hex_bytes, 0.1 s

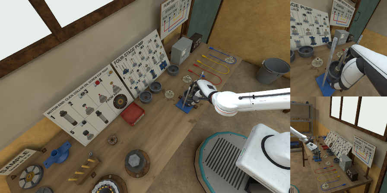R 231 714 444, -30 93 19, 19 -14 97, 60, tips 20 11 177, 21 121 178, 9 64 89, -15 61 80, -31 59 73. Base. Camera 802, -7 84 53, 100 8 0

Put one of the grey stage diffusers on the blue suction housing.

8077FB7E28008008008D27FF7F37FF80080C7FF800800800800800800800800800800800800
